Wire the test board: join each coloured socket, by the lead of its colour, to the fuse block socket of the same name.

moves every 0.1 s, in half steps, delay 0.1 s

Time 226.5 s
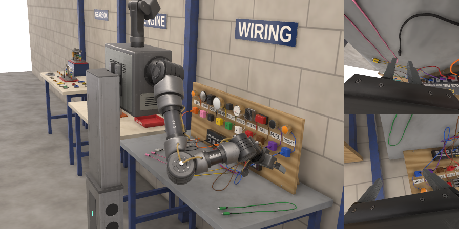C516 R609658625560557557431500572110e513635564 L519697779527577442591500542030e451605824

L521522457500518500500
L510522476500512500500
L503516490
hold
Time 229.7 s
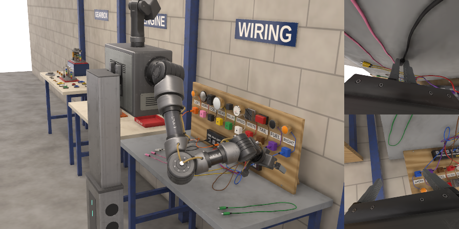C516 R609658625560557557431500572110e513635564 L524710767535577446584500554012e453616817

L506430510500490500500
L507426520500482500500e471458529
L512428531498474499500
L517434538498468499500
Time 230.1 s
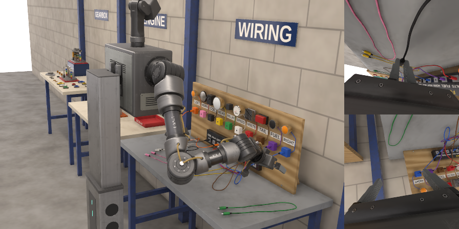C516 R609658624560557557431500572110e513635564 L525696770539577449579500561012e449610822

L522442546500462500500
L521448547500460500500
L521450550500458500500
L521452550501458498500
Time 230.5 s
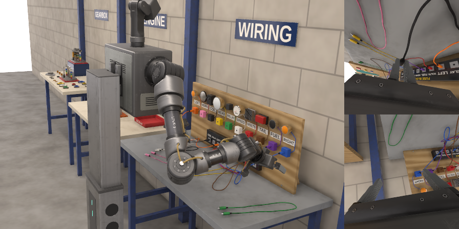C516 R609658625560557557431500572110e513635564 L529685779551577461561500579012e442604825

L522456548501458498500
L521458547500458500500
L521462547500458500500
L520464549500458500500
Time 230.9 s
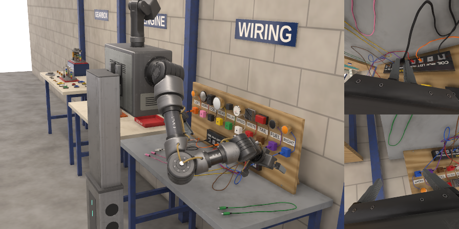C516 R609658625560557557431500572110e513635564 L533676788560577477536500593012e437600827

L521466550500458500500
L521468547500458500500
L519470546500458500500e511488504
L517474545500458500500e514490504
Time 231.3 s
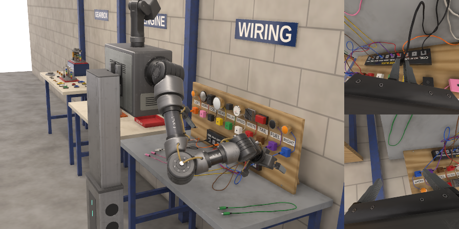C516 R609658625560557557431500572110e513635564 L537670798564577495508500600012e437598828

L516476547500458500500e518494501
L517480545500458500500e523498500
L516484547502458501500
L521486547503458499500
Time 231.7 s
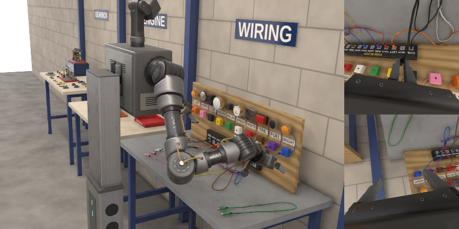C516 R609658625560557557431500572110e513635564 L540665807563577513479501598012e440597828

L530492548502462501500
L540496547500468500500
L548500540500476500500
L549504531500484500500
